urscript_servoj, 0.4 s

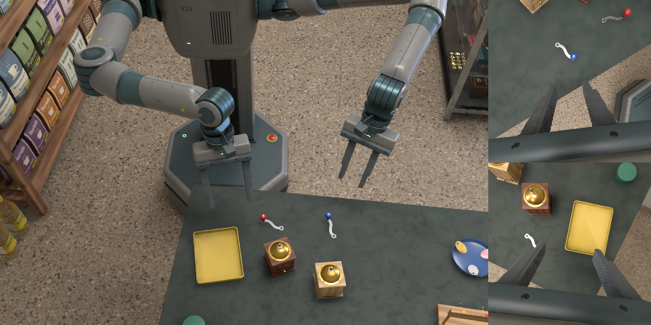R joints 101 2 -89 71 86 -84 56, 715 112 157, 29 10 -95, 25 -97 -2, 86. L joints -38 122 30 103 115 -55 0, 611 424 116, 25 -18 -95, -46 -88 5, 46. Torso joints 588. Camera 1393 226 1201, -60 -6 -80, -6 100 -3
servoj([1.7714, 0.0284, -1.5501, 1.2403, 1.5040, -1.4621, 0.9796]) # right
rq_move(84) # right
servoj([-0.6701, 2.1238, 0.5198, 1.8027, 1.9985, -0.9530, -0.0075]) # left
rq_move(164) # left
set_torso([0.588])

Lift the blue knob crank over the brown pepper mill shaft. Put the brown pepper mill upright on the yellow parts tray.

servoj([1.7368, -0.1699, -1.5811, 0.9697, 1.3806, -1.2728, 0.8180]) # right
servoj([-0.8776, 2.1129, 0.6411, 1.7636, 2.0108, -0.7412, -0.2931]) # left
